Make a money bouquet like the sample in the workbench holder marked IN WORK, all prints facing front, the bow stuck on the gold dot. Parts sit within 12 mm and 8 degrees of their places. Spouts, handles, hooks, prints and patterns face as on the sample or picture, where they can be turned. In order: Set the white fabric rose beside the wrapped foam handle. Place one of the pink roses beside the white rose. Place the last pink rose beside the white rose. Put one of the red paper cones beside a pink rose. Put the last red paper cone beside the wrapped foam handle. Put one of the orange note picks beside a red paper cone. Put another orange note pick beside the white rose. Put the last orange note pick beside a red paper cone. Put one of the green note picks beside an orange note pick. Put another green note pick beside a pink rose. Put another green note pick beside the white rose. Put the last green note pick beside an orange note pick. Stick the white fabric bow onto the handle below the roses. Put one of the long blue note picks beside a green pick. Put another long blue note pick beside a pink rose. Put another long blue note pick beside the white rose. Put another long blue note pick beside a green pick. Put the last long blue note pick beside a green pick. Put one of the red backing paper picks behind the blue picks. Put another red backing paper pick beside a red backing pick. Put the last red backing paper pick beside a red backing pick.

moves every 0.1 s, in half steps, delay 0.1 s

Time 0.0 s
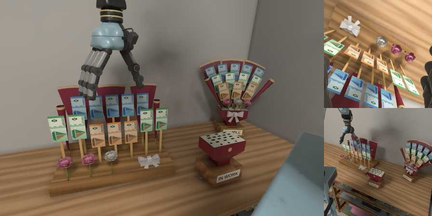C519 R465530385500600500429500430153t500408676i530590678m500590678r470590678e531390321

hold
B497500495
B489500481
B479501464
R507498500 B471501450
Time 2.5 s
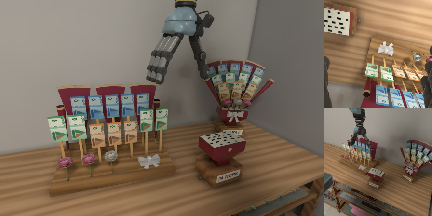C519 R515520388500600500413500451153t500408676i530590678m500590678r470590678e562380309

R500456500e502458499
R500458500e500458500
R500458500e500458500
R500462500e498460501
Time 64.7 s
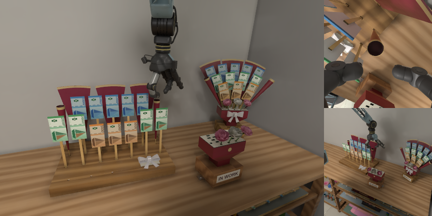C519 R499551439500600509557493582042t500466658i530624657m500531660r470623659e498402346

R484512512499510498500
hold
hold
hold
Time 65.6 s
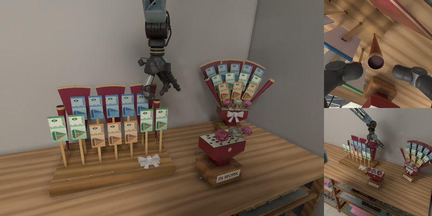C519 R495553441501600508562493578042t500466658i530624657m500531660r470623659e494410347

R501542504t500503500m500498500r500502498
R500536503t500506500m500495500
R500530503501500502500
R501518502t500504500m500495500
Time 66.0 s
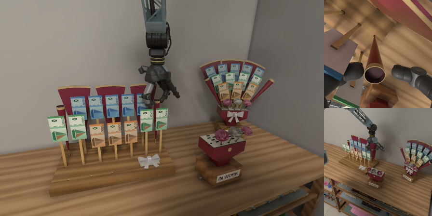C519 R496563442501600507561494579038t500468658i530624657m500530660r470622659e495417350

Rt500503500m500495500
Rt500503500m500495500
Rt500503500m500495500
Rt500503500m500495500
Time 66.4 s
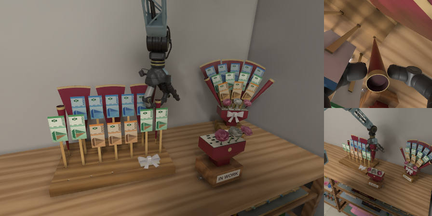C519 R496565442500600507561494579028t500472658i530624657m500523660r470622659e495418351

Rt500504500m500495500
Rt500500499i500499500m500498499r500502498
R500498500t500502498i500497503m500495497r500499501
R500486503t500504497i500493506m500492496r500494505
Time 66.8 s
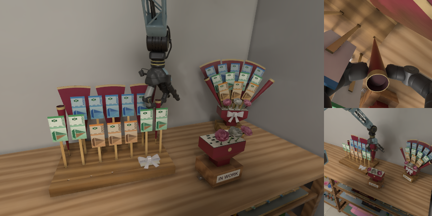C519 R496565442500600507561494579024t500474658i530622660m500520660r470622660e495418351

R498468504i500492506m500493496r500492507
R500450503t500506498i500491507m500491497r500491507
R500440500i500492505r500493505
R502446499i500493505m500491497r500495503
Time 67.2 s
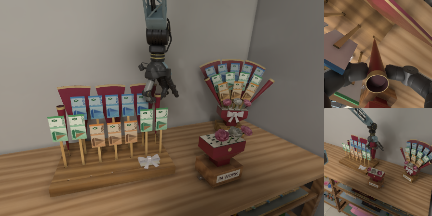C519 R495557442500600508561494579022t500475657i530613667m500519659r470612667e495414349

R502458499t500506498i500495503m500491496
R500478500i500494504
Ri500496502r500503498
Ri500497502
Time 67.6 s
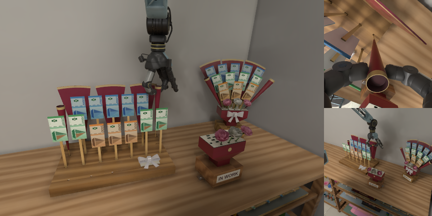C519 R496549442500600508561494579021t500475658i530605672m500519660r470603673e496407347

R500500500
R503496498500498500500i500498501e495500496
R517488496501494502500i500499500
R534478493503486505500
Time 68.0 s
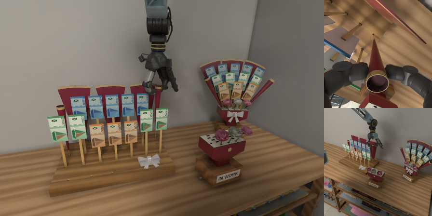C519 R496549442500600508560494580021t500475658i530602673m500519660r470604673e495408347

R565472491504478509500i500498501
R588472486504470512500i500496502
R594476484505468514500
R593478482505468514500
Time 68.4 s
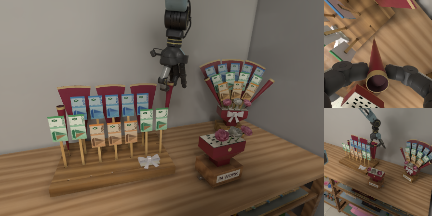C519 R511543440492599510545494589021t500475658i530600674m500519660r470604673e508395350

R589480483504470512500e611450521
R588482486505470511500i500498501e603462517
R588486486505470511500e608468516
R589486483504470512500e614474514
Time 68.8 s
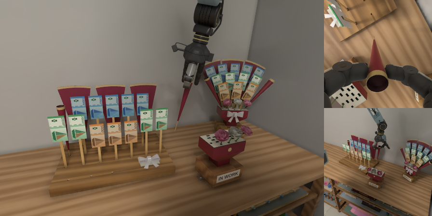C519 R530539437481597512523493597021t500475658i530598675m500519660r470604673e532384354

R590484485505470514500e616480511
R594486484505468514500
R596484486505468514500
R599486483505468514500
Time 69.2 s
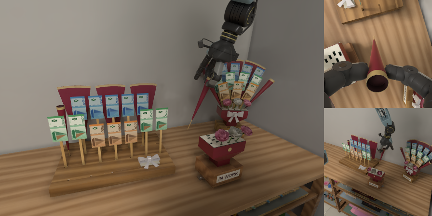C519 R550536433469595510500490599021t500475658i530597676m500519660r470604673e557379357

R602488481505466514500
R602488481505466514500
R599488481505466514500
R598488479505466514500
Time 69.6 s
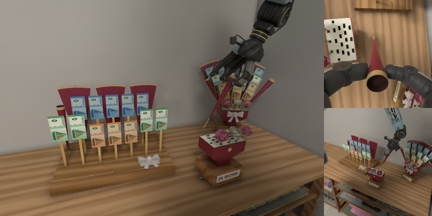C519 R572533429458591505476484596021t500475658i530597676m500519660r470604673e581379356

R598490479505466514500
R599492476505466514500e575526495
R593496472505466514500e571530496
R586500468507468513500e567530494
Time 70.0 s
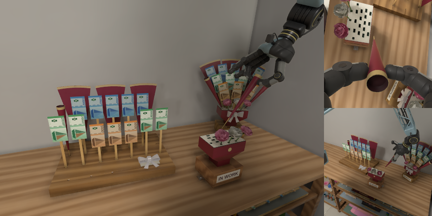C519 R593531424449586496454476586021t500475658i530597676m500519660r470604673e600383355

R573504468505472511500
R548508468503480508500
R525512473501488504500
R508508484
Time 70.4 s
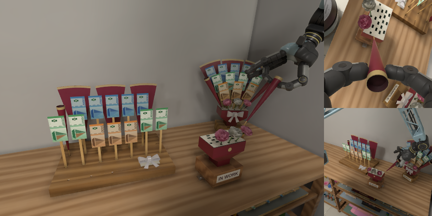C519 R607532417444582490441469575021t500475658i530597676m500519660r470604673e612388353

hold
R500500500
hold
R499500498
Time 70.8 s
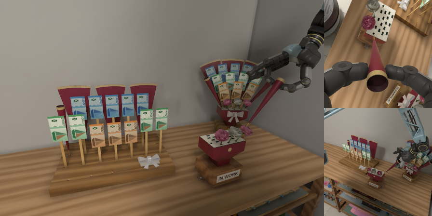C519 R607533416444582489440469574021t500475658i530597676m500519660r470604673e614389353

R495500496
R493502493
R491504494
R492506496
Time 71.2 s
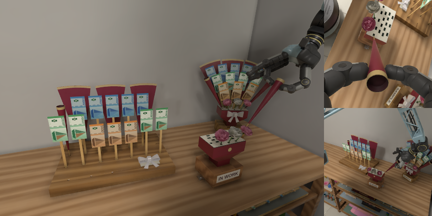C519 R606533415444582489440470574021t500475658i530597676m500519660r470604673e614389353

R493506497
R495508496
R495508496
R496510498
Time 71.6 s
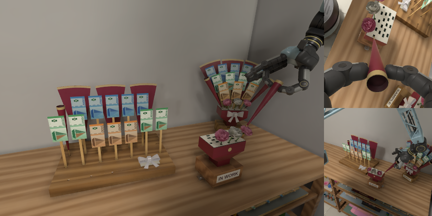C519 R605535414444582489440470574021t500475658i530597676m500519660r470604673e613389353

R496510498501500502500
R493510497
R492512496
R492514496500500503500
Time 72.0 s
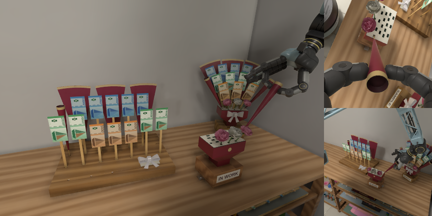C519 R605536414444582489440469574021t500475657i530597676m500519659r470604673e614390354

R492514496
R493514497
R490514497
R489514498
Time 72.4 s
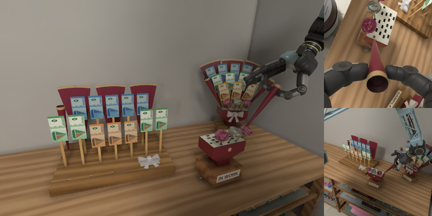C519 R604538413443581489441468574021t500475657i530597676m500519659r470604673e615392354

R490514497
R490512497
R490512497
R490512497
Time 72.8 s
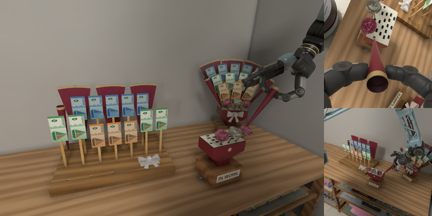C519 R602541413443581489441468574021t500475657i530597676m500519659r470604673e615393355

R490514497
R490514497
R489512498
R489512498
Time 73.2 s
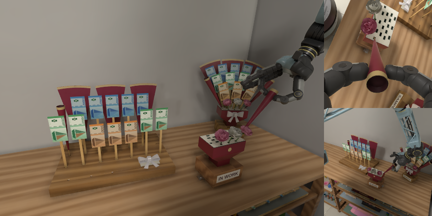C519 R601543412443581489441468574021t500475657i530597676m500519659r470604673e615394355

R490512497
R490514497
R489514495
R490512497
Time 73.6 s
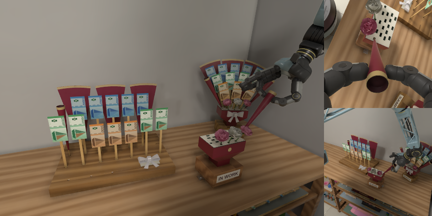C519 R600545412443581489441468574021t500475657i530597676m500519659r470604673e615395356

hold
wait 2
R497502500t500502499m500495498r500502499
R500500500t500500499m500499500r500501500
Rt500499500m500501500
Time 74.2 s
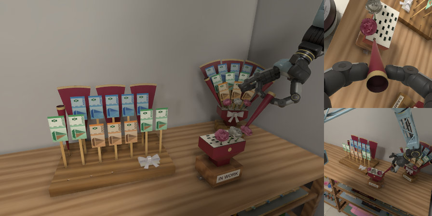C519 R599545412443581489441468574022t500475657i530597676m500519659r470604673e615395356

hold
Rt500499500
R500500500t500501500i500502499r500502499
R506492501t500497500i500503498m500504500r500503498
R511480502t500492500i500512493m500509500r500509494
R521458505t500489501i500516490m500512500r500509493
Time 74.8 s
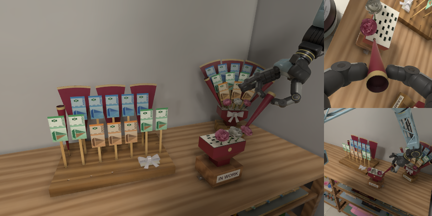C519 R600545412443581489441468574026t500473657i530598675m500522660r470605672e615395356

R521438505t500494500i500516490m500508500r500509493
R491424501502496496500t500499500i500515489m500503500e470440479
R451424493503494493500t500501500i500511492r500515488e448426478
R417440491504492492500i500507494e436428479
